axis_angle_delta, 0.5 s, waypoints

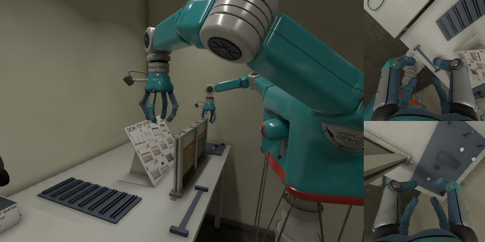R 375 -614 222, 1 0 -100, -46 -89 -1, 41, tips 0 -27 123, 27 0 123, 0 27 123, -28 0 123. L 499 152 373, 0 0 -100, 99 -11 0, 50, tips 0 32 123, 32 0 123, 0 -32 123, -32 0 123. Base. Camera 335 708 477, 16 -97 -19, -98 -17 3

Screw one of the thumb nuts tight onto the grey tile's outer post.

right position: -6.8 -10.5 -16.0; rotation: -0.04 0.00 1.00 10.2; gripper: 4.1; thumb: 0.0 0.0 0.0; index: 0.0 0.0 0.0; middle: 0.0 0.0 0.0; ring: 0.0 0.0 0.0
left position: 0.0 0.0 0.0; gripper: 5.0; thumb: 0.0 0.0 0.0; index: 0.0 0.0 0.0; middle: 0.0 0.0 0.0; ring: 0.0 0.0 0.0
